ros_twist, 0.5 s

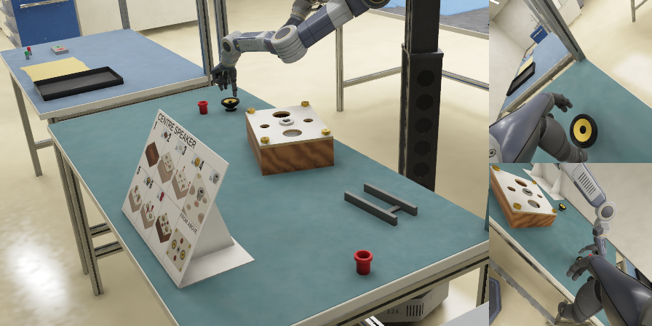R 339 -151 1002, 0 0 -100, 76 65 0, 50, tips 14 14 124, 23 79 125, 6 80 125, -10 40 66, -22 39 59. L 580 -77 903, 0 0 -100, -50 87 0, 82, tips 15 2 124, 24 -96 125, 6 -95 126, -10 -40 66, -21 -39 60. Base. Camera 356 2092 1630, 8 -90 -43, -100 -5 -8

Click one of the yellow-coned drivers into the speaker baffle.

right_twist: {linear: {x: 0.000, y: 0.000, z: 0.000}, angular: {x: 0.00, y: 0.00, z: 0.00}}
right_gripper: {position: 0.050}
right_thumb: {thumb_x: 0.000, thumb_y: 0.000, thumb_z: 0.000}
right_index: {index_x: 0.000, index_y: 0.000, index_z: 0.000}
right_middle: {middle_x: 0.000, middle_y: 0.000, middle_z: 0.000}
right_ring: {ring_x: 0.000, ring_y: 0.000, ring_z: 0.000}
right_little: {little_x: 0.000, little_y: 0.000, little_z: 0.000}
left_twist: {linear: {x: 0.000, y: 0.001, z: -0.071}, angular: {x: 0.00, y: 0.00, z: 0.00}}
left_gripper: {position: 0.082}
left_thumb: {thumb_x: 0.000, thumb_y: 0.000, thumb_z: 0.000}
left_index: {index_x: 0.000, index_y: 0.000, index_z: 0.000}
left_middle: {middle_x: 0.000, middle_y: 0.000, middle_z: 0.000}
left_ring: {ring_x: 0.000, ring_y: 0.000, ring_z: 0.000}
left_little: {little_x: 0.000, little_y: 0.000, little_z: 0.000}
cmd_vel: {linear: {x: 0.000, y: 0.000}, angular: {z: 0.000}}
